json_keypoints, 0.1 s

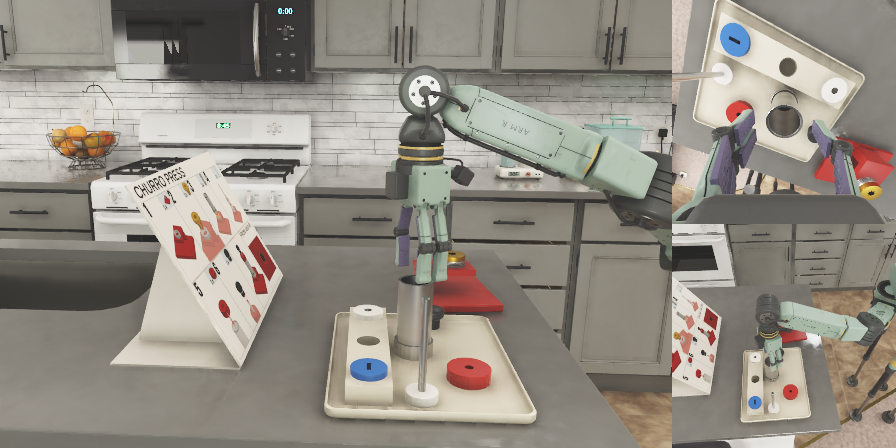R 717 369 146, 0 0 -100, 58 -82 0, 72. Base. Camera 643 1209 400, 22 -95 -23, -97 -23 1
{"arm": {"points": [717.1, 368.3, 266.1, 690.2, 406.3, 146.3, 743.4, 330.9, 145.9]}, "base": [0.0, 0.0, 0.000]}

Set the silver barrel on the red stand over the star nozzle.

{"arm": {"points": [717.6, 367.5, 255.1, 690.7, 405.4, 135.3, 743.9, 330.1, 135.0]}, "base": [-0.1, -0.1, 0.000]}
